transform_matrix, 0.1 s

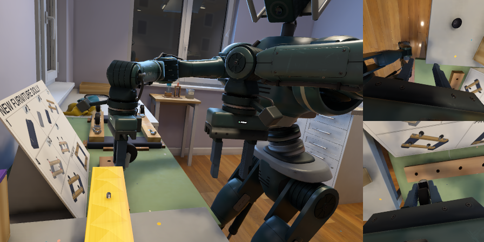R 512 83 119, 1 -1 -100, 12 -99 1, 26. L 314 262 170, 0 0 -100, 99 -15 0, 49. Base. Camera 563 661 370, -32 -92 -23, -95 30 11
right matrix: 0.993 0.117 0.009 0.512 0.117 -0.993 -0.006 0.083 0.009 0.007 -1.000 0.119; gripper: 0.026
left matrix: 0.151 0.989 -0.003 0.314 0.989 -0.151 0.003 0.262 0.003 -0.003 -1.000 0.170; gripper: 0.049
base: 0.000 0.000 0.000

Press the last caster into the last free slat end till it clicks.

right matrix: 0.969 0.246 0.002 0.497 0.246 -0.969 -0.007 0.035 0.000 0.007 -1.000 0.133; gripper: 0.013
left matrix: 0.151 0.989 -0.003 0.314 0.989 -0.151 0.004 0.262 0.004 -0.004 -1.000 0.170
